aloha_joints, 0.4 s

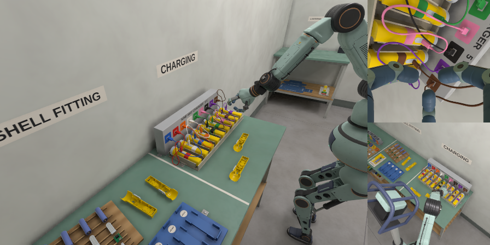R joints -27 27 111 -109 24 132, 573 206 160, 71 -2 -70, 70 -8 71, 27, tips 0 -22 133, 18 11 133, -19 11 133. Torso joints 268. Base. Camera 192 1162 679, 52 -67 -53, -81 -59 -4
[-0.473, 0.475, 1.937, -1.908, 0.424, 2.311, 0.19, 0.000, -0.022, 0.133, 0.018, 0.011, 0.133, -0.019, 0.011, 0.133, 0.268, 0.000, 0.000, 0.000]

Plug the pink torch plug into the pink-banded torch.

[-0.475, 0.351, 1.965, -1.310, 0.415, 1.799, 0.89, 0.000, -0.075, 0.146, 0.065, 0.038, 0.147, -0.064, 0.037, 0.147, 0.268, 0.000, 0.000, 0.000]
